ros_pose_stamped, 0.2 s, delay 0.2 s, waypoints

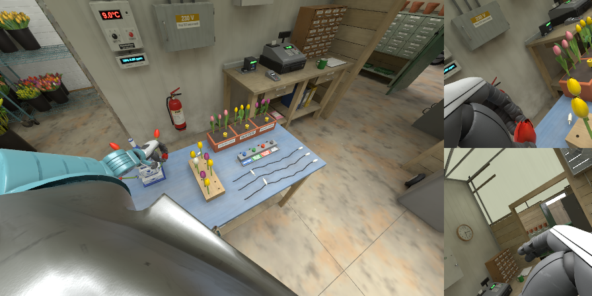R 435 -153 854, 57 79 -22, 81 -51 28, 96, tips 15 -12 123, 21 106 124, 4 106 125. L 280 496 248, 35 -5 -94, -76 -60 -25, 21, tips 15 -29 124, 21 -65 125, 4 -65 125. Base. Head 34 49. Camera 83 44 777, 55 37 -75, 56 -83 0
right_pose: {position: {x: 0.4346, y: -0.1529, z: 0.8545}, orientation: {x: -0.638, y: -0.450, z: -0.591, w: 0.202}}
right_gripper: {position: 0.0960}
right_thumb: {thumb_x: 0.0150, thumb_y: -0.0120, thumb_z: 0.1231}
right_index: {index_x: 0.0212, index_y: 0.1056, index_z: 0.1243}
right_middle: {middle_x: 0.0040, middle_y: 0.1063, middle_z: 0.1253}
left_pose: {position: {x: 0.2800, y: 0.4962, z: 0.2476}, orientation: {x: -0.879, y: 0.443, z: -0.169, w: 0.055}}
left_gripper: {position: 0.0213}
left_thumb: {thumb_x: 0.0151, thumb_y: -0.0289, thumb_z: 0.1243}
left_index: {index_x: 0.0214, index_y: -0.0653, index_z: 0.1250}
left_middle: {middle_x: 0.0038, middle_y: -0.0650, middle_z: 0.1249}
base: {forward: 0.0000, left: 0.0000, turn_left: 0.000}
head: {pan: 0.599, tilt: 0.849}

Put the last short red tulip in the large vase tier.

right_pose: {position: {x: 0.4345, y: -0.1538, z: 0.8553}, orientation: {x: -0.638, y: -0.450, z: -0.592, w: 0.202}}
left_pose: {position: {x: 0.2794, y: 0.5006, z: 0.2436}, orientation: {x: -0.879, y: 0.444, z: -0.164, w: 0.055}}
left_gripper: {position: 0.0173}
left_thumb: {thumb_x: 0.0151, thumb_y: -0.0314, thumb_z: 0.1239}
left_index: {index_x: 0.0213, index_y: -0.0638, index_z: 0.1247}
left_middle: {middle_x: 0.0039, middle_y: -0.0649, middle_z: 0.1252}
base: {forward: 0.0002, left: 0.0002, turn_left: -0.001}
head: {pan: 0.595, tilt: 0.847}
